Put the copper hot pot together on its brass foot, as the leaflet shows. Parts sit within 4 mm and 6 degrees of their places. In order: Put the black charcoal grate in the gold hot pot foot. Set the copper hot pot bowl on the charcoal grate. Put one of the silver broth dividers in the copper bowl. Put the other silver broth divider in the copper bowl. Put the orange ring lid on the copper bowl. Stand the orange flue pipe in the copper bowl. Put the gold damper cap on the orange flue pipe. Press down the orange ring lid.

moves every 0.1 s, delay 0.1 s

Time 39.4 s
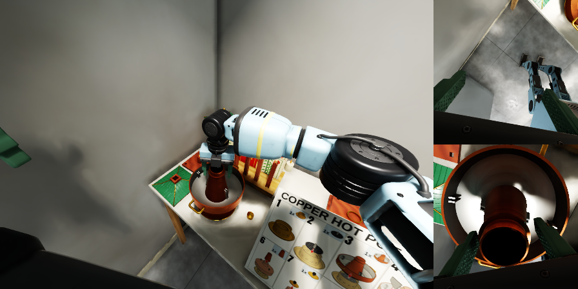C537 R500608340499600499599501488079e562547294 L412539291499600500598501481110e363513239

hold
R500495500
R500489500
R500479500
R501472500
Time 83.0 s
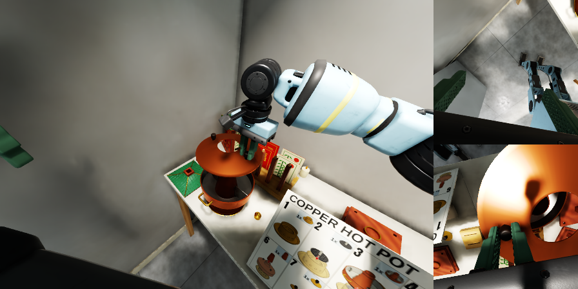C537 R523580332499600502429497570018e588538289 L412540292499600500598501481110e363513239

R500536502502501502500e506518500
R500530501e505514499
R500522501e503511499
R500515501e502508500
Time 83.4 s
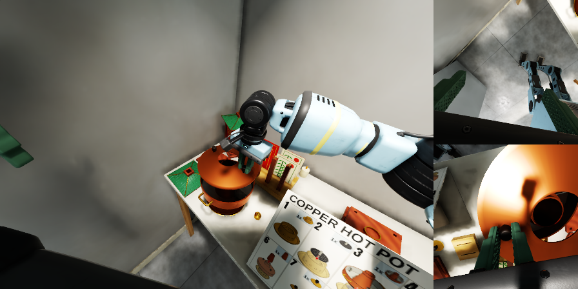C537 R523593332498600503429496571018e589544289 L412540292499600500598501481110e363513239

R500509500501500501500
R500504500
hold
hold
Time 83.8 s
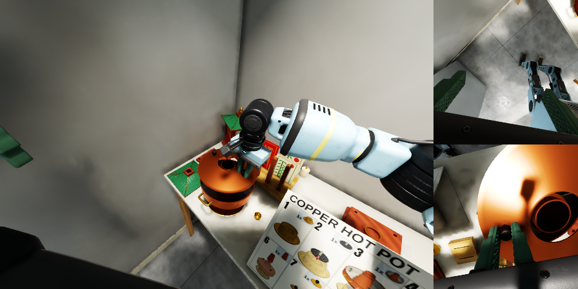C537 R523597332497600504429496571018e590547289 L412540292499600500598501481110e363513239

R500499500501500501500
hold
hold
R500501500
R500505500
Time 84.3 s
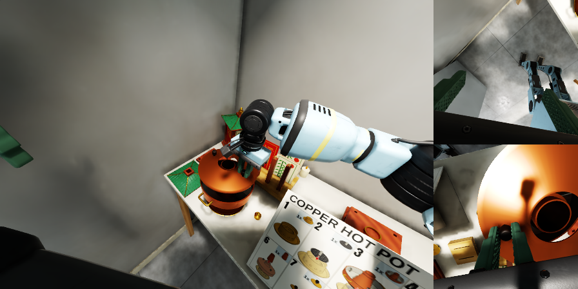C537 R523597332497600504429495571018e590547289 L412540292499600500598501481110e363513239

R500511499
R500515499
R500516500
R499516500
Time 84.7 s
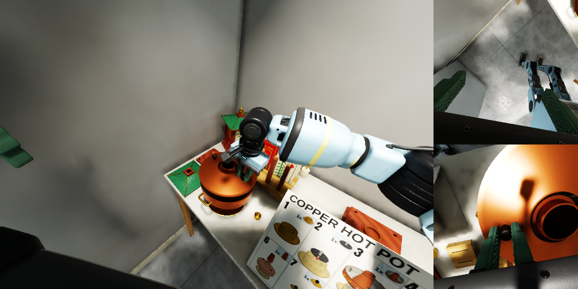C537 R523603332497600504430495571018e590550289 L412540292499600500598501481110e363513239

R499516500
R499515500
R500512500
R500508500
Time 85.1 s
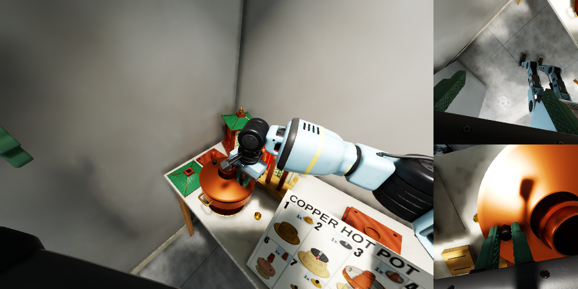C537 R523610332497600504429495571018e590554289 L412540292499600500598501481110e363513239

R500505501
R500503500
R500501500
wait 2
R500502500500500500510
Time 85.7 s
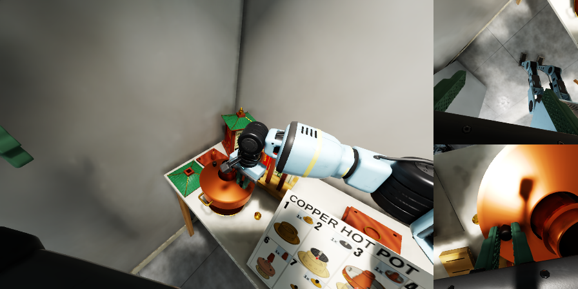C537 R523612332497600504429495571018e590556289 L412540292499600500598501481110e363513240

R500501500500500500507
hold
hold
R500499500
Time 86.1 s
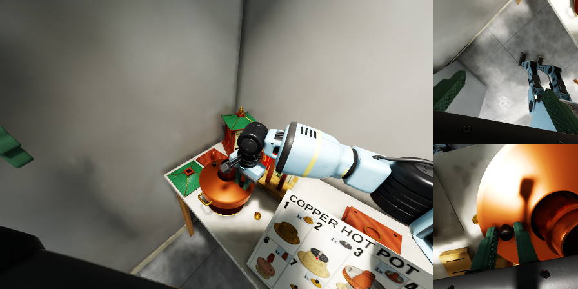C537 R523613332497600504429495571025e590556289 L412540292499600500598501481110e363513239

hold
hold
hold
R500495500
R500489500
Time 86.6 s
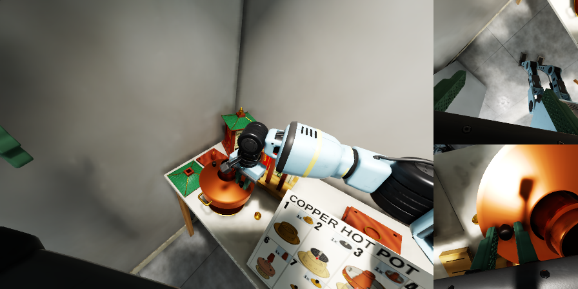C537 R523612332497600504429495571025e590556289 L412540292499600500598501481110e363513239

R500480500e501486501
R501472499500500500503
R504467500
R509467500500501500514
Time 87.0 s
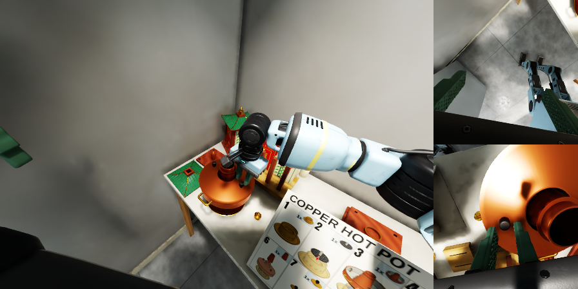C537 R523604332497600504430495571026e590550289 L412540291499600500598501481110e363513239

R520474501499503500500
R531483501499505500519
R541492503499507499500
R548498504499508499520e529497484
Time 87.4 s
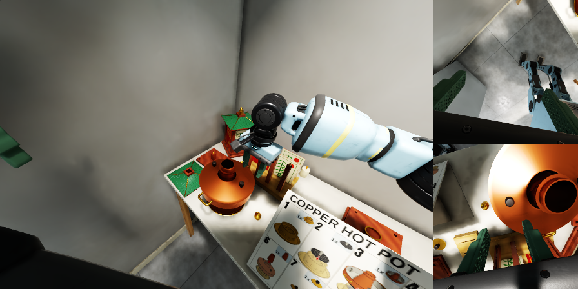C537 R531592332497600504433495574054e596545286 L412540292499600500598501481110e363513239

R551500504499508500500e530498482
R552500504499508499507e528499482
R552502503499508499500e526501482
R552501501499508499500e525501481
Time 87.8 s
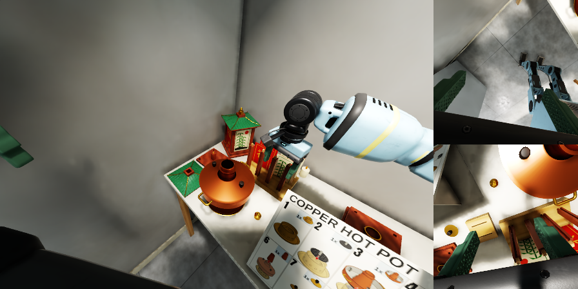C537 R553592335498600502442497582080e609545279 L412540292499600500598501481110e362513240

R552501498499508499500e524501479
R550503495499508499500e523502479
R544504493499507500500e521502480
R536507492499506500500e517503482
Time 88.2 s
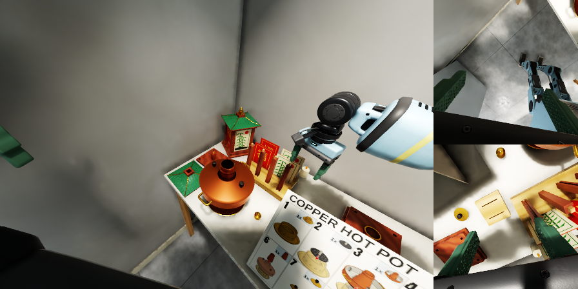C537 R576593334500600501453499588080e620545270 L412540292499600500598501481110e363513240

R525505494500504499500
R514505496500503499500
R506504498
hold
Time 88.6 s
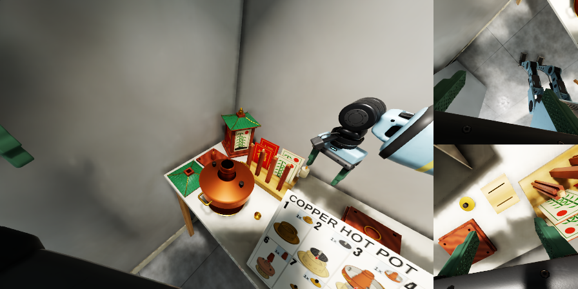C537 R588596332500600500459500591080e626547264 L412540292499600500598501481110e362513240

hold
hold
B500500499
B500499494
B500498483
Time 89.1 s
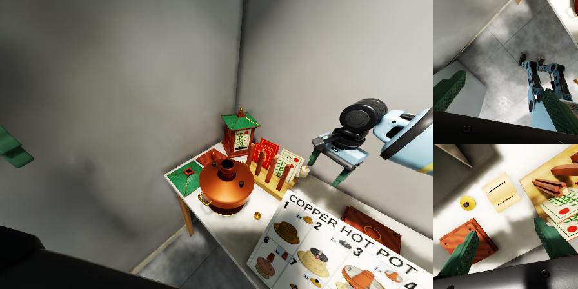C537 R588596332500600500459500591080e626547264 L412540292499600500598501481110e363513239

B499497471
B499496459
B498495449
B498494441
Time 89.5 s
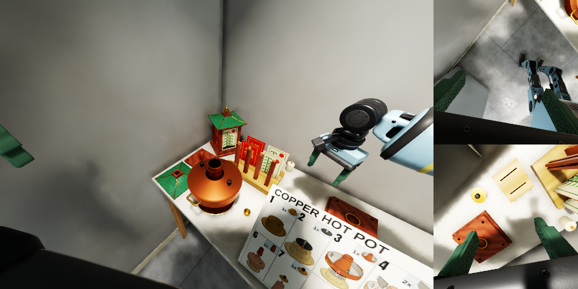C537 R589596332500600500459500591080e625547267 L412540292499600500598501481110e362513237

B498493434
B498492429
B498492425
B498492425
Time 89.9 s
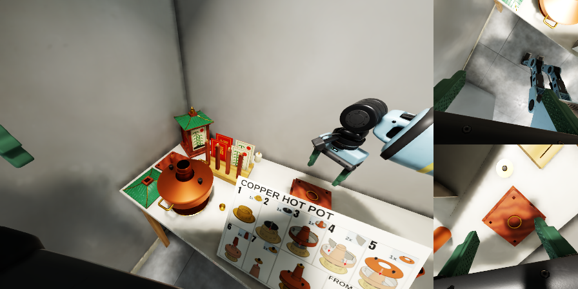C537 R589596332500600500459500591080e624547268 L412540292499600500598501481110e362513236

R500500499 B498492426
B498493428
B498494433
B498494440
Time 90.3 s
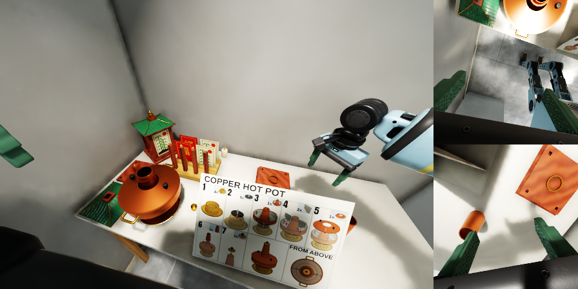C537 R589596331500600500459500591080e624547267 L412540292499600500598501481110e362513236

B498494448
B499495458
B499497469
B500498481
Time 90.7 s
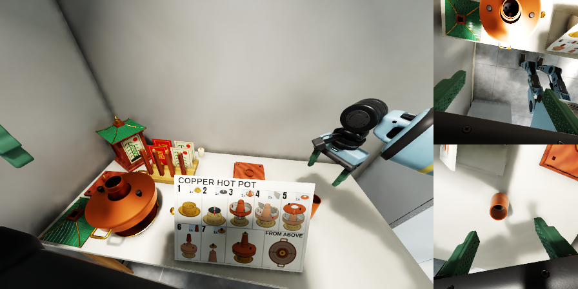C537 R588596332500600500459500591080e625547265 L412540292499600500598501481110e362513238

B500499492
hold
hold
R500500500
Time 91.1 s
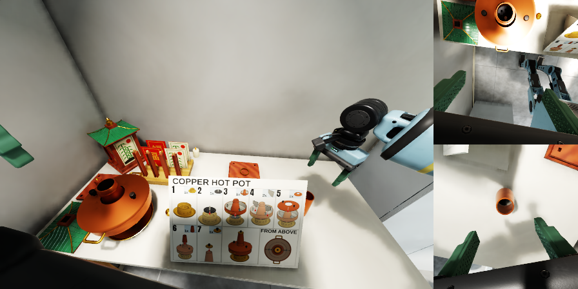C537 R588596331500600500459500591080e626547264 L412540292499600500598501481110e363513240

hold
hold
R500504500
R500509500
R501518499
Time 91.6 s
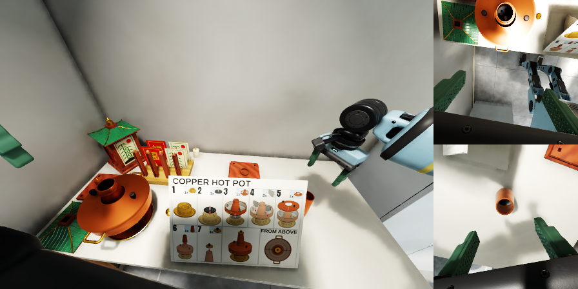C537 R588596332500600500459500591080e626547264 L412540292499600500598501481110e363513240

R501525500
R502531500
R501534500
R501533499
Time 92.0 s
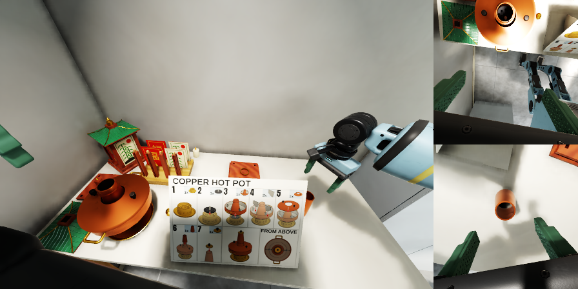C537 R589607331500600500459500591080e626552263 L412540292499600500598501481110e363513240

R501528499
R501520500
R500512500
R500506500
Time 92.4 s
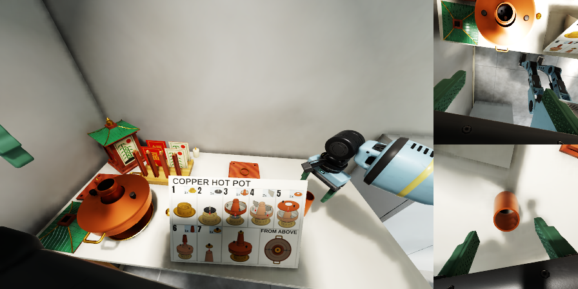C537 R589619331500600500459500591080e626558263 L412540292499600500598501481110e363513240

Re500497501
hold
R500499500500501500500
hold
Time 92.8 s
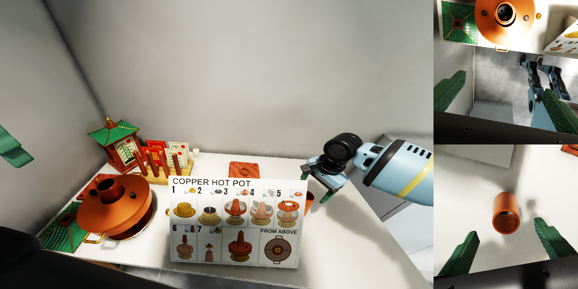C537 R589621331500600500459500591080e626557263 L412540292499600500598501481110e363513240

R500500500500500500500
hold
R500504500
R499509501500500500491
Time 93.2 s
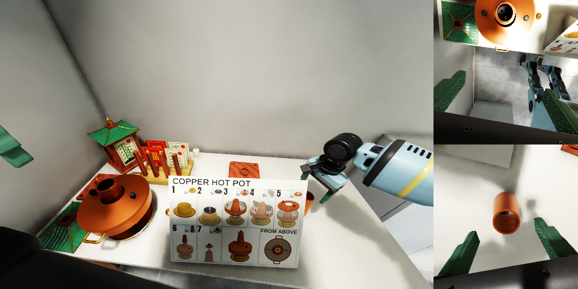C537 R589621331500600500460500592080e626557263 L412540292499600500598501481110e363513239

R499516501
R499521500500500500493
R500521500
R500518500
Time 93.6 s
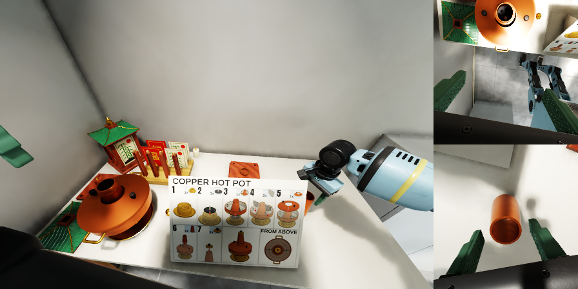C537 R589628331500600500460500592065e625560264 L412540292499600500598501481110e363513239

R500513501
R500508500
hold
hold
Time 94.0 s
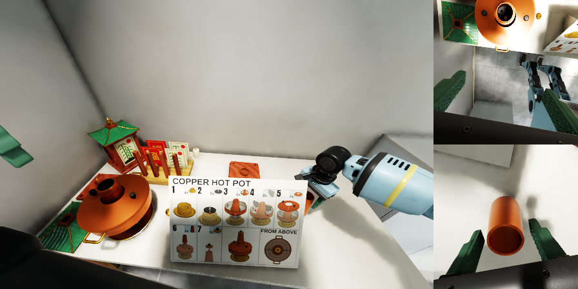C537 R589633331500600500460500592065e624563264 L412540292499600500598501481110e363513239

R500500500500500500460
R500500500500500500460
R500500500500500500460
R500500500500500500460
R500500500500500500490
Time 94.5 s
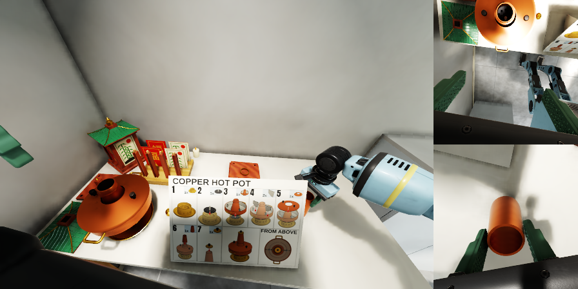C537 R589633331500600500460500592050e624563264 L412540292499600500598501481110e363513239

R500500500500500500490
R500500500500500500490
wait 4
R499495501
R499488501
R496478505
R493469509
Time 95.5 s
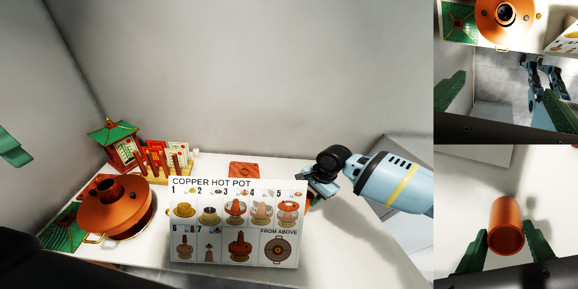C537 R589631331500600500460500592050e624562264 L412540292499600500598501481110e362513239

R488462514e491482513
R484458518e487479517
R478457519e482480520
R474458518e479482521
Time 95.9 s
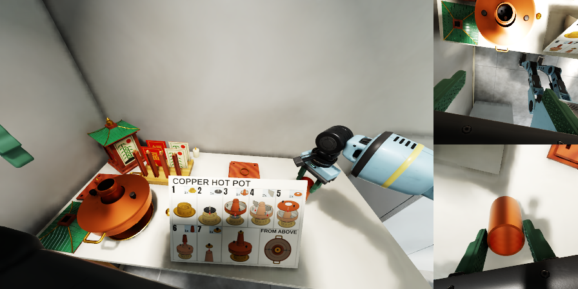C537 R584615337500600500460500592050e621555269 L412540292499600500598501481110e362513240

R469459516e477482521
R466463512e476483520
R463464508e477482517
R460464503e477482515
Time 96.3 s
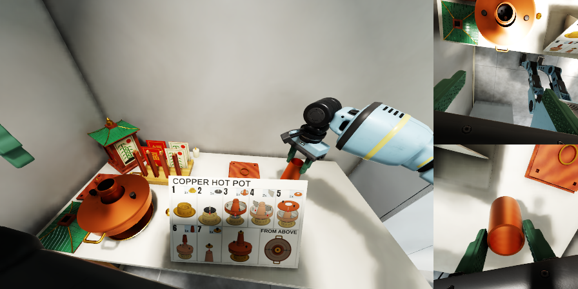C537 R571598344500600500460500592050e611547278 L412540292499600500598501481110e363513240

R459466497e477483513
R459466494e478482511
R459466492500500501500e478482510
R460467491e476483510
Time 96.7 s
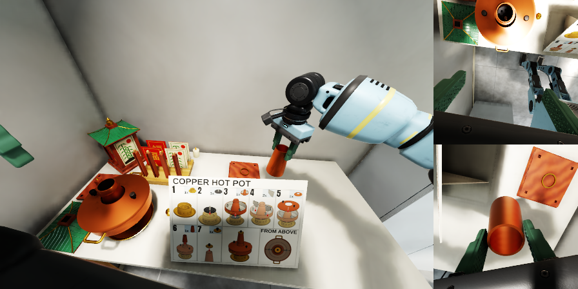C537 R553582344500600500460500592050e601539284 L412540292499600500598501481110e363513240

R460465492500501500500e473480508
R460467493e470479508
R463470494e472475504
R469475496e475477502
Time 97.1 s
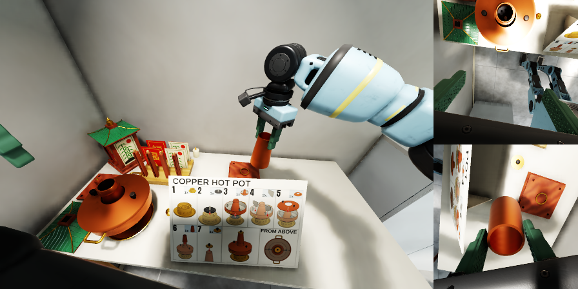C537 R535567340500600500461500592050e589531288 L412540292499600500598501481110e363513240

R478480499e480484501
R487490500e487493501
R494494500e494496500
Re498499500
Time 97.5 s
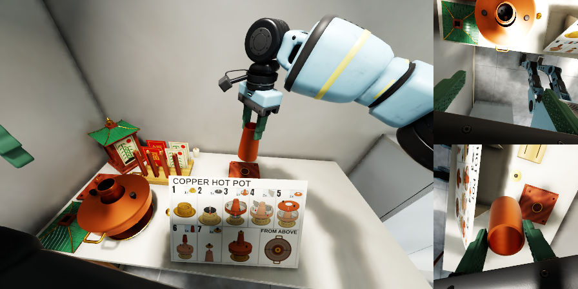C537 R525559339500600500461500592050e580524288 L412540292499600500598501481110e363513240

hold
hold
B500500501
B500500506
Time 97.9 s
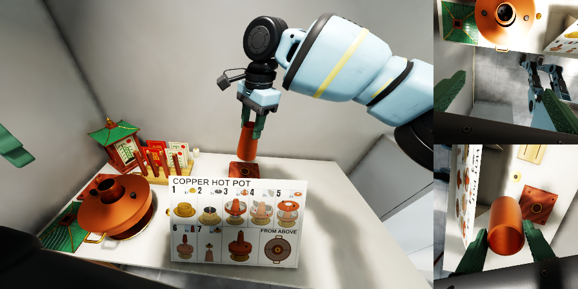C537 R524559339500600500461500592050e579524288 L412540292499600500598501481110e363513240

B500500514
B501500525
B501500536
B501499545
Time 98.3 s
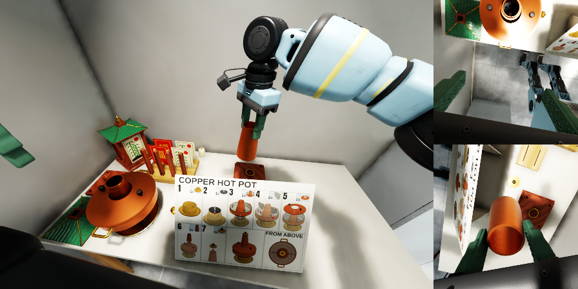C537 R524559339500600500461500592050e580524287 L412540292499600500598501481110e363513242

B501499553
B502500560
B502500566
B502499572
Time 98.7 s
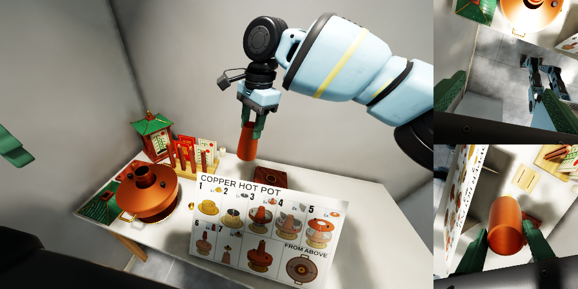C537 R524559339500600500461500592050e581524286 L412540292499600500598501481110e363513243

B502499575
B502500577
B502500578
B502499578
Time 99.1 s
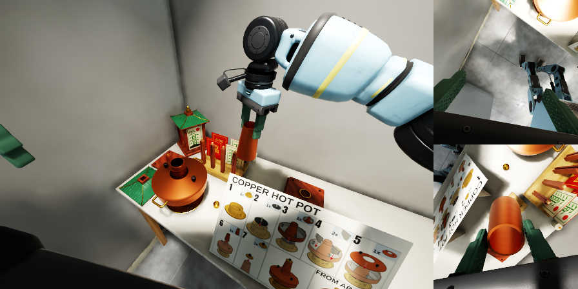C537 R524559339500600500461500592050e581524286 L412540292499600500598501481110e363513244

B502499575
B502499571
B502500566
B501500560
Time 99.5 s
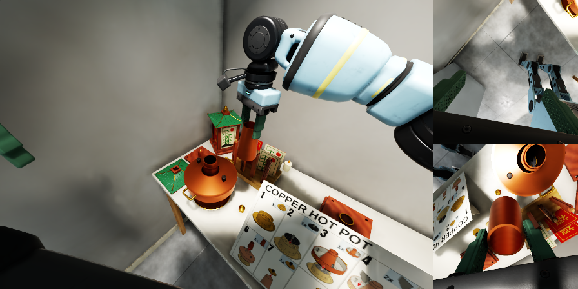C537 R524559339500600500461500592050e581524286 L412540292500600500598501481110e363513243

B501500553
B501499545
R501499500 B501499536
B501500526
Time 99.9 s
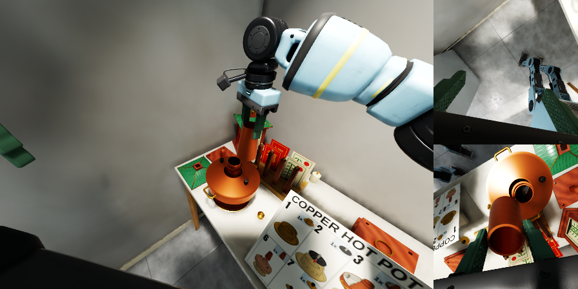C537 R524559339500600500461500592050e580524287 L412540292500600501598501481110e363513242

B501500516
hold
hold
hold
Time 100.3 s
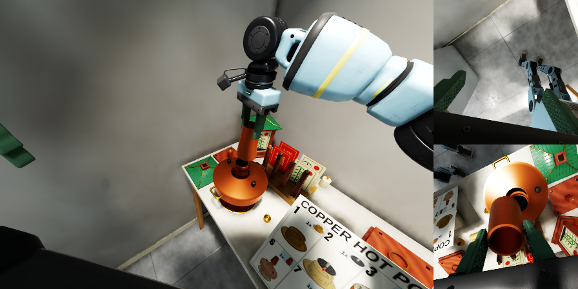C537 R524559339500600500461500592050e579524288 L412540292499600500598501481110e363513240

hold
hold
hold
R500503500
R500507500
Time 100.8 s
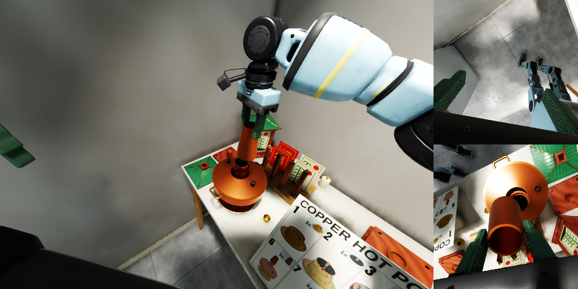C537 R524559339500600500461500592050e579524288 L412540292499600500598501481110e363513240

R499514500
R498520501
R498523501
R499521501
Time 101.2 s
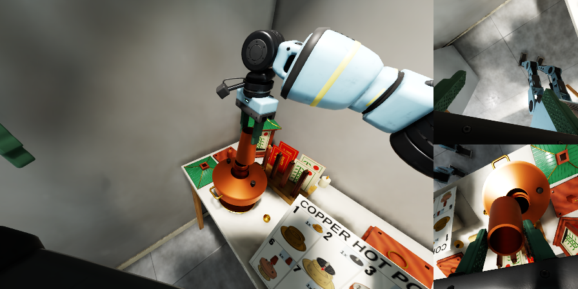C537 R524565339500600500461500592050e580527289 L412540292499600500598501481110e363513240

R499515500
R499509500
R500504500
R500501500
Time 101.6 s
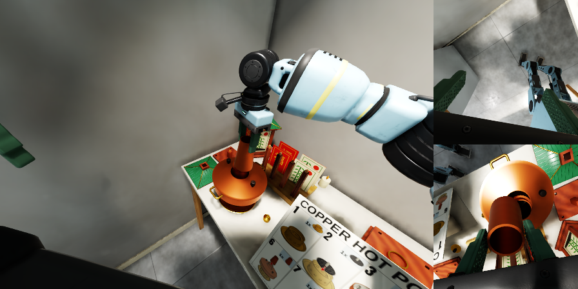C537 R523572339500600500461500592050e581531290 L412540292499600500598501481110e362513240

hold
hold
R500500503
R500500507
R500502513
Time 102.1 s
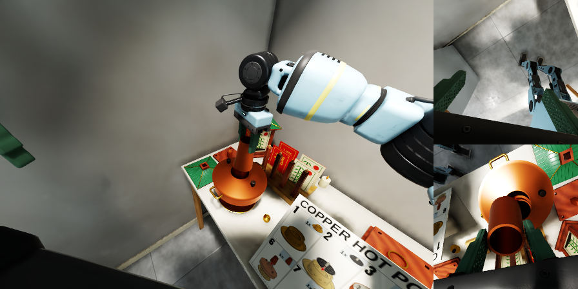C537 R523573340500600500461500592050e581532290 L412540292499600500598501481110e363513240

R501504517
R501507516
R500509513
R500511508
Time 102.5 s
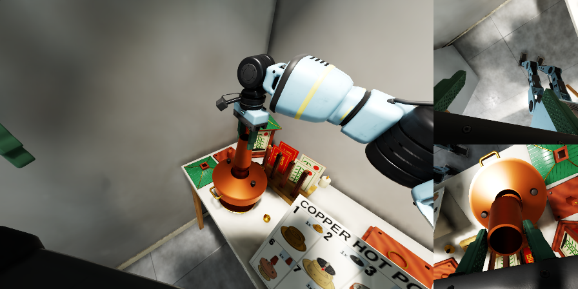C537 R524575347500600500461500592050e576533291 L412540292499600500598501481110e363513240

R500513503e500504501
R500512500e502503500
R500509499e502503500
R500506500
